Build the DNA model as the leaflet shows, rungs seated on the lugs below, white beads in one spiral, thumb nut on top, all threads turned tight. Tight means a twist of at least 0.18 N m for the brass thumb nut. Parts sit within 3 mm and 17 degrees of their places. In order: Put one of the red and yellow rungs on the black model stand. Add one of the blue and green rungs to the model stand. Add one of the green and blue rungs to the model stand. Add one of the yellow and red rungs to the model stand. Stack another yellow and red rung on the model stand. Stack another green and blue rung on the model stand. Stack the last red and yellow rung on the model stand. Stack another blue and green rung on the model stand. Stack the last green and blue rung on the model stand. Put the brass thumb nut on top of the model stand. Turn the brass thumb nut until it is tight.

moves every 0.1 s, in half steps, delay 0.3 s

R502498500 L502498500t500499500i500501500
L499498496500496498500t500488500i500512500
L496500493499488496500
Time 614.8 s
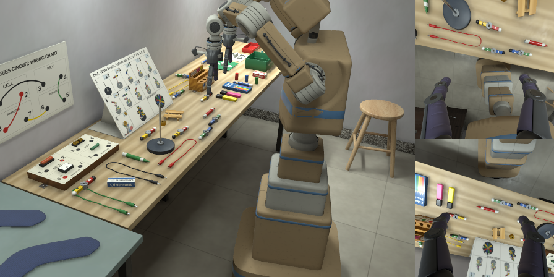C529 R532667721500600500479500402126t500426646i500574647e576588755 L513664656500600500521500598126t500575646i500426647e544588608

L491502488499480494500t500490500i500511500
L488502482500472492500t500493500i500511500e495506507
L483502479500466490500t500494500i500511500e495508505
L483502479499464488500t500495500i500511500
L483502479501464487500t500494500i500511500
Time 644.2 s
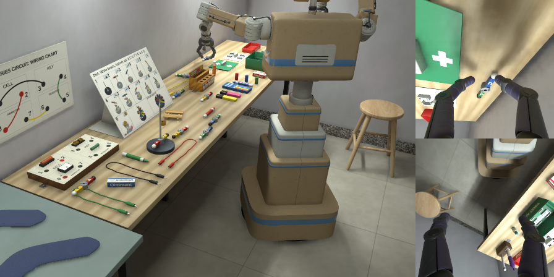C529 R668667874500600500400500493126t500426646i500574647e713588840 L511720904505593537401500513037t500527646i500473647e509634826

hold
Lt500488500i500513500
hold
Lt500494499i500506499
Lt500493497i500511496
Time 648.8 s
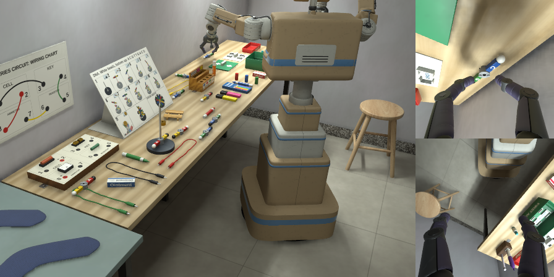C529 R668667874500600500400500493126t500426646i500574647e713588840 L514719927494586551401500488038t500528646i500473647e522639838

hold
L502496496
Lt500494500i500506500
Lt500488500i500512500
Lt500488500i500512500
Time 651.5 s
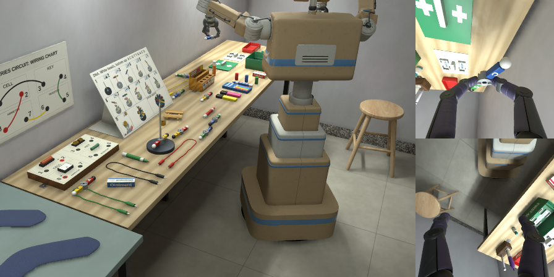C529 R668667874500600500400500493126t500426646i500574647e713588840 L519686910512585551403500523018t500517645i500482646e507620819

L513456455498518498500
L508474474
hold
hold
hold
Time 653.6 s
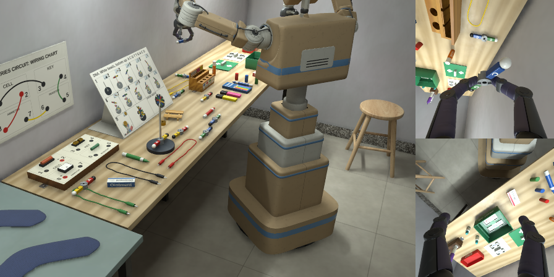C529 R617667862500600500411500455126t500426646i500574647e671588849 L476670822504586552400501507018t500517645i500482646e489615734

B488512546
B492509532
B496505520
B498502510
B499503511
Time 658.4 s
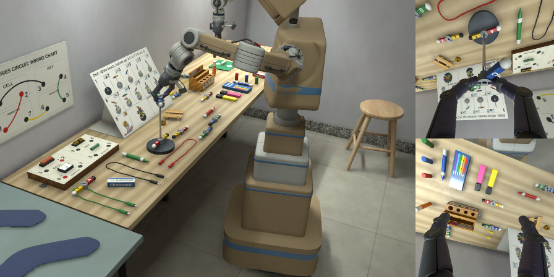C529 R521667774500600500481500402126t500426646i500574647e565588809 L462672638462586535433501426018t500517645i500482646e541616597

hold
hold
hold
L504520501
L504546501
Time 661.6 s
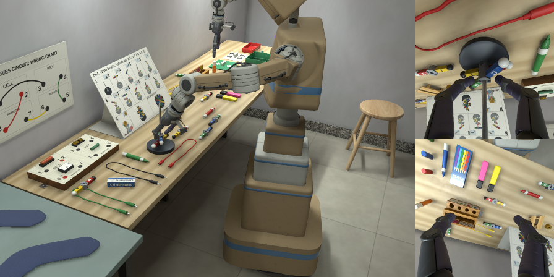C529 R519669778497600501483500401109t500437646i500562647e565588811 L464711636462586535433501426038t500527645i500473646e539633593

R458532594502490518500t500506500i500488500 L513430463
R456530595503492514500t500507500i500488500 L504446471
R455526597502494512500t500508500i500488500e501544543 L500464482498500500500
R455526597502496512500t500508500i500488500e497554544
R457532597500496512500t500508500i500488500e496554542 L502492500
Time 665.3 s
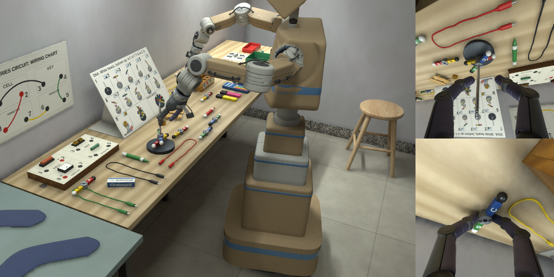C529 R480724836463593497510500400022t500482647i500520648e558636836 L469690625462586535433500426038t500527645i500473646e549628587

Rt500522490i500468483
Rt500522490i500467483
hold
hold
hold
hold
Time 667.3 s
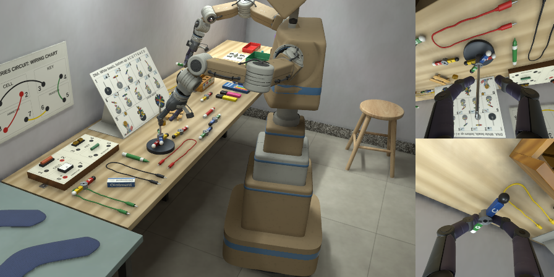C529 R481702836463593496510500401019t500483645i500518646e562623837 L469690625462586535432500426038t500527645i500473646e549628587

R543466481500460498500
R543480481498458498500e522498518
R543486481498458498500
R543488483500460500500
R545486480500460500500
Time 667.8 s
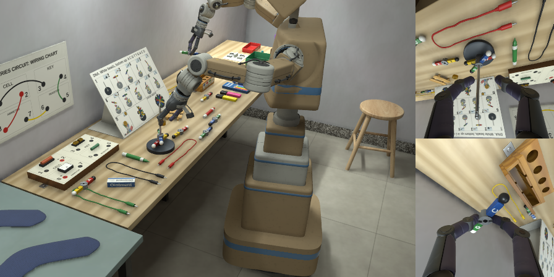C529 R489688831465593486537500407019t500483645i500518646e569615841 L469690625462586535432500426038t500527645i500473646e549628587

R545486480500460498500
R543486481500460498500
R543486479500458498500
R543488479500458500500e507498503
R543486479498460500500e505500503
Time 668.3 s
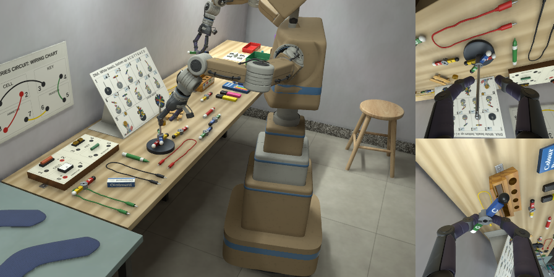C529 R500685826473593475568500426019t500483645i500518646e575613845 L469690625462586535432500426038t500527645i500473646e549628587

R543486481498460498500
R543486479500460498500
R543488479500460500500
R541486479500460500500
R543486481500458498500
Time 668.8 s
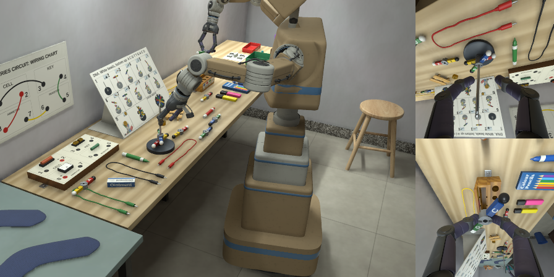C529 R509683821483593467588499452019t500483645i500518646e578613846 L469690625462586535432500426038t500527645i500473646e549628587

R543486479500458498500
R543486479500460498500
R543486479500460500500
R543486479500460500500
R543486479500460500500
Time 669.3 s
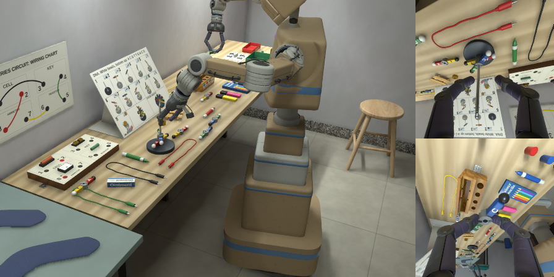C529 R521679815497593463599499490019t500483645i500518646e579608845 L469690625462586535432500426038t500527645i500473646e549628587

R543486479500460498500
R543486479500458498500e496474480
R543486479500458498500e499470478
R543486479500460500500e500472480
R543486479500462500500
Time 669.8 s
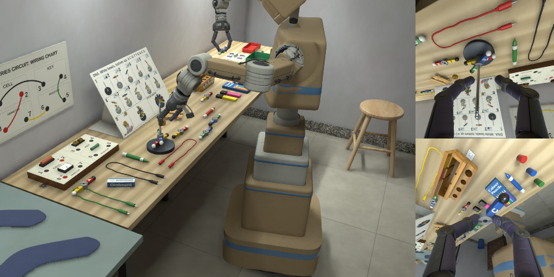C529 R532676810511593464597499526019t500483645i500518646e580604842 L469690625462586535432500426038t500527645i500473646e549628587

R541486479500460500500
R543488479500460498500
R543486479500460500500
R545486479500460500500
R545486479500458500500
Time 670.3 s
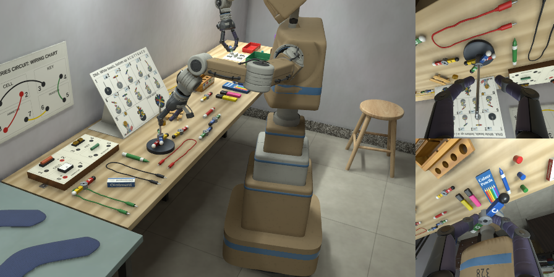C529 R542673804522593471581499558019t500483645i500518646e581598838 L469690625462586535432500426038t500527645i500473646e549628587

R543488479502460498500
R539488480502464498500
R531490483500470500500t500521491i500466482
R524492489498478500500
hold
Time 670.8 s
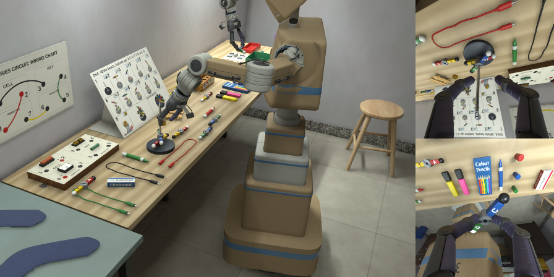C529 R552671799531593480559498581019t500483645i500518646e582594836 L469690625462586535432500426038t500527645i500473646e549628587

hold
R502498502
hold
hold
B502506501
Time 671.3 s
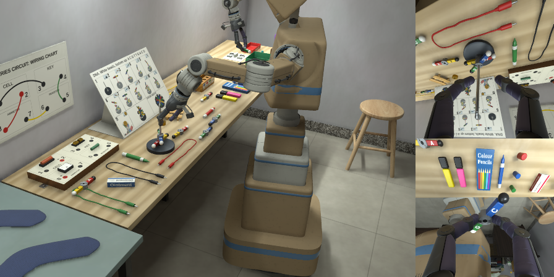C529 R555669797533593484548498588019t500483645i500518646e583592834 L469690625462586535432500426038t500527645i500473646e549628587

B505515504
B509527507
B512537509
B515546510
B517553512
B520561514
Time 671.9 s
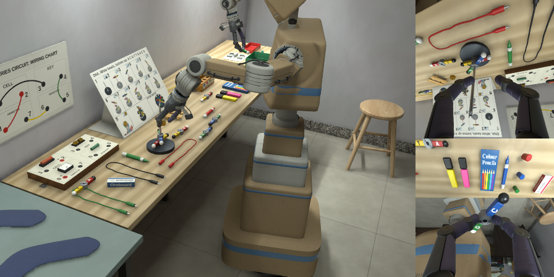C529 R552670792533593484547499588019t500483645i500518646e579592828 L468690619461586534433499425038t500527645i500473646e548628582

B521565516
B522568516
B521566516
B521565515
B520561514
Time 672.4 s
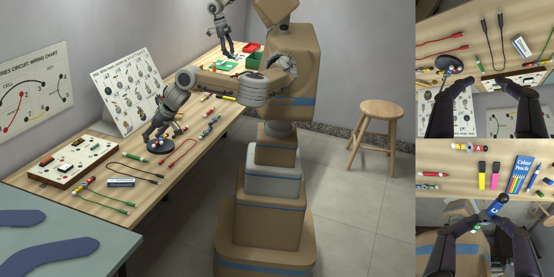C529 R535670764534593485543498590019t500483645i500518646e560592801 L458690587460586532437500423038t500527645i500473646e540628553

B518555513
B515546511
B512538509
B509527507
B505515504
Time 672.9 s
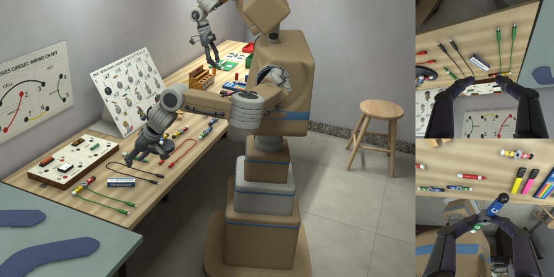C529 R515669727535593488538498592019t500483645i500518646e537592765 L449691546459586530441500419038t500527645i500473646e532628516

B503507502
B504509502
B509518504
B514529507
B519539510
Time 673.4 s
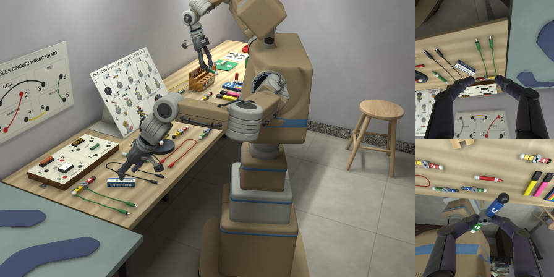C529 R510670717535593488537498593019t500483645i500518646e532592756 L447690535458586529443500418038t500527645i500473646e530628506

B523547512
B526554514
B528559515
B530562516
B531564516
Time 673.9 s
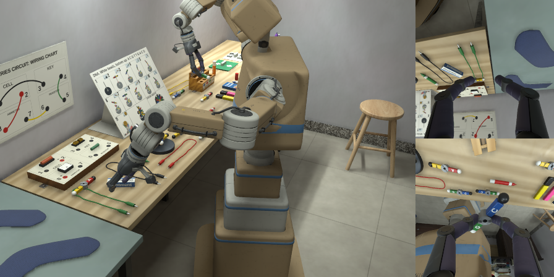C529 R497670696535593489534498594019t500483645i500518646e516592734 L440690513457586528445500416038t500527645i500473646e524628485

B530561516
B528559515
B525553514
B523548512
B519538510
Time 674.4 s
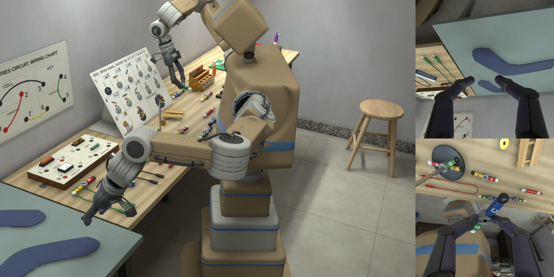C529 R479669664536593491529498596019t500483645i500518646e499592706 L432691478456586526450500414038t500527645i500473646e518628458

B514529507
B509520505
hold
hold
hold
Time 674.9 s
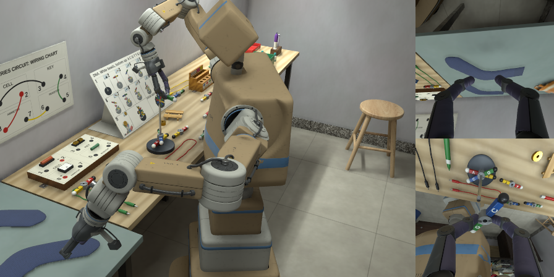C529 R467669639536593493525498597019t500483645i500518646e484592682 L426690451455586524453500412038t500527645i500473646e514628434

hold
hold
hold
hold
hold
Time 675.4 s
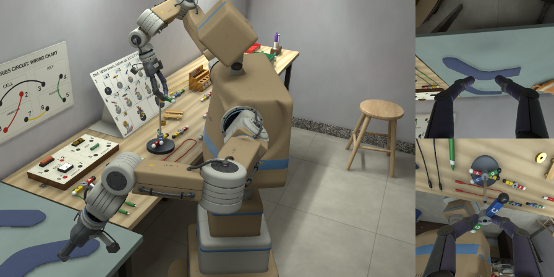C529 R466670637536593492524498597019t500483645i500518646e483592679 L426690448454586524453500412038t500527645i500473646e513628432

hold
hold
hold
hold
hold
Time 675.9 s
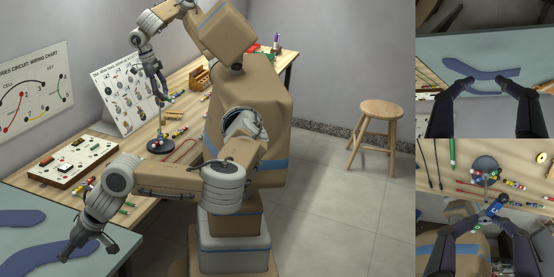C529 R466669637536593493524498597019t500483645i500518646e483592679 L426690448454586524453500412038t500527645i500473646e513628432

R488506507
R473512513498502500500
R475516513
R490516507
R500514504
R504512502
hold
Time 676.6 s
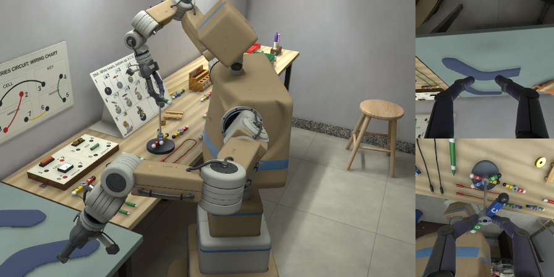C529 R462672638536593492525499597019t500483645i500518646e481593678 L426690448454586524453500412038t500527645i500473646e513628432

hold
hold
R502520502
R502544502
R502562502
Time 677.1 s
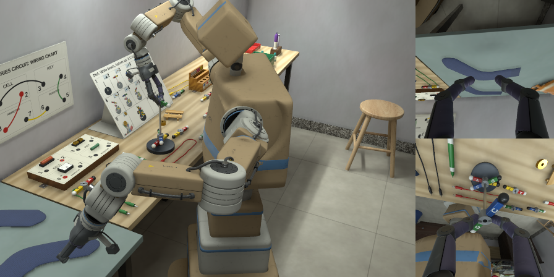C529 R462674638536593492525499597019t500483645i500518646e480594679 L426690448454586524453500412038t500527645i500473646e513628432

R502568502
R502572500
R502572502e470552508
R502574502e468558508
R502570502e472560509
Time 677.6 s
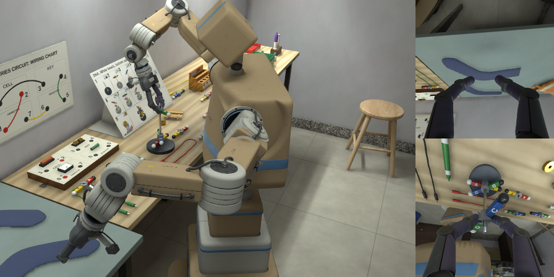C529 R462686638536593492525499597019t500483645i500518646e475601680 L426690448455586524453500412038t500527645i500473646e513628432

R502560502e478548505
R502546502
R502528500
R502518500
hold
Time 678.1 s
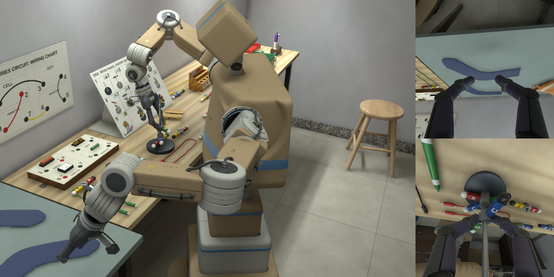C529 R462705638537593492525499597019t500483645i500518646e468614682 L426690448455586524453500412038t500527645i500473646e513628432

R502500502
hold
hold
Rt500511496i500482493
Rt500501500i500499500
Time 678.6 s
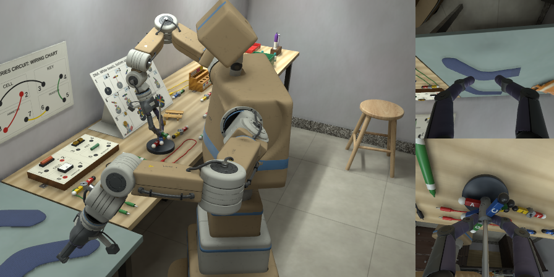C529 R461709638536593492525499597020t500482646i500519646e467617682 L426690448454586524453500412038t500527645i500473646e513628432

Rt500498500i500502500
Rt500496500i500504500
Rt500492500i500507500
Rt500492500i500507500
Rt500495500i500504500
hold
R494488504500502500500
R482470507500508500500
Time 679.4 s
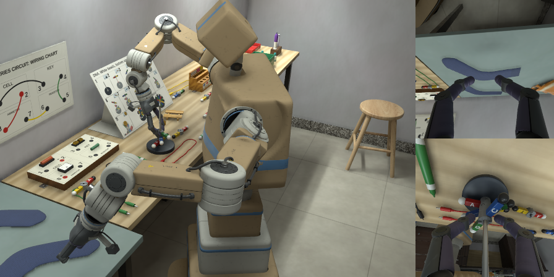C529 R462709638536593492525499597037t500473646i500526647e467617682 L426690448454586524453500412038t500527645i500473646e513628432

R466450508500516500500
R454436508500524500500
R454444498500530500500
R465466484500536500500
R475484475500540500500
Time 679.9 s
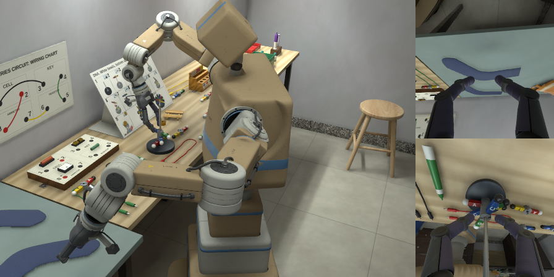C529 R456702639535593489533499594038t500473646i500527647e468614682 L426690448454586524453500412038t500527645i500473646e513628432

R482494469500540500500
R484498469500540500500
R484500467498540502500
R484498467498540502500
R484498469498538500500
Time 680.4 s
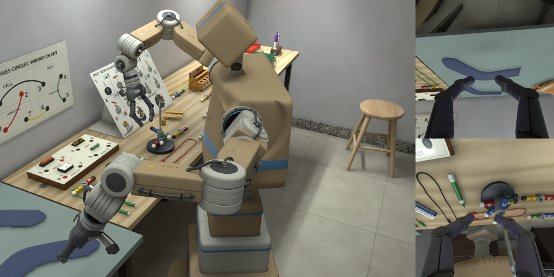C529 R448696634530593478561498579038t500472646i500527647e469613682 L426690448454586524453500412038t500527645i500473646e513628432

R484496469500538500500
R484498467500540500500
R486496467498540502500
R486498469498540502500e498506500
R484498469500540502500
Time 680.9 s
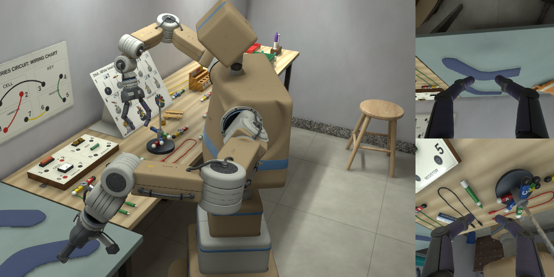C529 R443696625521593469585499553038t500472646i500527647e468617683 L426690448454586524453500412038t500527645i500473646e513628432

R484498467500540500500
R484498467498540500500
R484498467498540500500
R484496467500540502500
R486496467500540502500
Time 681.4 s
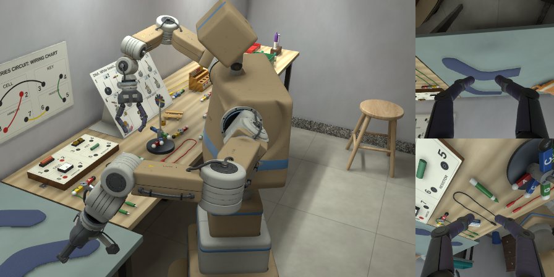C529 R438696616508593464598499520038t500472646i500527647e467618683 L426690448454586524453500412038t500527645i500473646e513628432

R486498467498540500500
R484498465498540500500
R484496467500538500500
R486496467500538502500
R484498465500540502500e482492463
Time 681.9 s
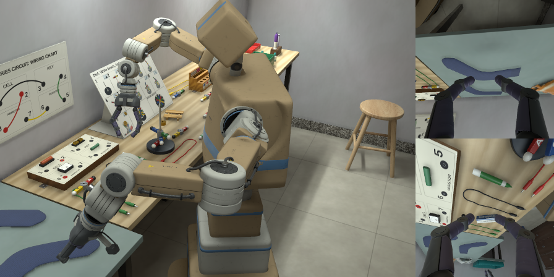C529 R432696606494593463598499481038t500472646i500527647e463620678 L426690448454586524453500412038t500527645i500473646e513628432

R482498463498540500500
R476498457498540500500
R473500449500540500500
R467500436500540502500
R462500426500538502500
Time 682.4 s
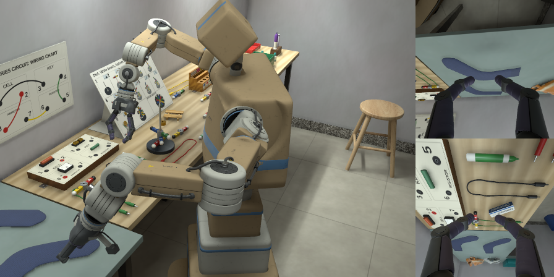C529 R427696597483593467588499452038t500472646i500527647e460619671 L426690448454586524453500412038t500527645i500473646e513628432

R458504422500538502500
R456510422500540502500
R456526430500540502500
R459544446498538502500
R466552462498532502500
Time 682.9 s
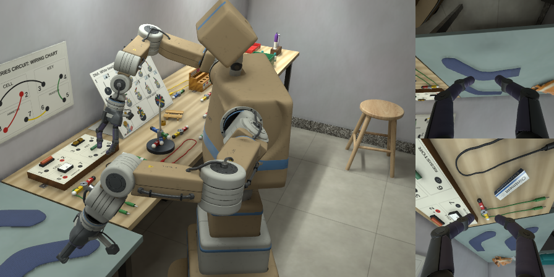C529 R417697579472593476566500425038t500472646i500527647e454619649 L426690448454586524453500411038t500527645i500473646e513628432

R477544481500524502500
R488530493500514502500
R496516500
R498506502500502502500
R500502502500502500500
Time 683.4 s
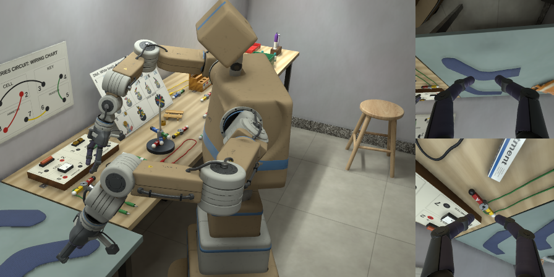C529 R408708568466593484542500409038t500472646i500527647e453627627 L426690448454586524453500412038t500527645i500473646e513628432

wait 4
R502496504
hold
hold
hold
R496516502
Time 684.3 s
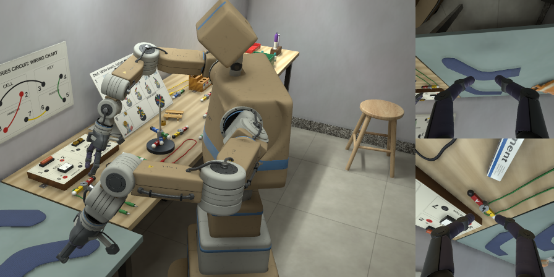C529 R407710568466593485540500409038t500472646i500527647e453629625 L426690448454586524453500412038t500527645i500473646e513628432

R488536499
R484548497
R484548495
R486542495
R490532495
R494518498
